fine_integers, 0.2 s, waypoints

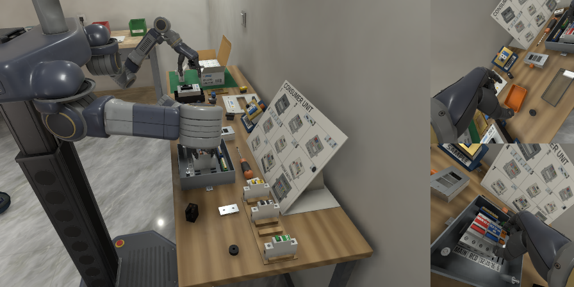R 400 -22 70, 0 1 -100, 100 -2 0, 26, tips 14 17 124, 14 71 125, 7 45 63, -10 43 56, -22 42 51. L 403 397 226, 0 0 -100, -90 43 0, 49, tips 15 -3 124, 15 -91 126, 6 -44 74, -10 -40 66, -21 -39 60. Base. Camera 315 -818 656, 13 82 -56, 98 -18 -4
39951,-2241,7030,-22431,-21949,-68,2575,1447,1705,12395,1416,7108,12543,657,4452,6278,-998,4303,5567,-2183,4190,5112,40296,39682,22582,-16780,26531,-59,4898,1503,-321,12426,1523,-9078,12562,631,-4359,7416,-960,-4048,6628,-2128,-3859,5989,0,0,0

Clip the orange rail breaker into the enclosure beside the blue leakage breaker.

39852,-2281,6158,-22432,-21946,-61,1104,1749,4808,11596,1916,4157,11543,657,4454,6270,-1009,4325,5528,-2118,4105,5189,40291,39679,22580,-16779,26528,-49,4839,1509,-328,12429,1527,-9103,12558,632,-4360,7426,-962,-4054,6641,-2093,-3910,5946,-6,5,2
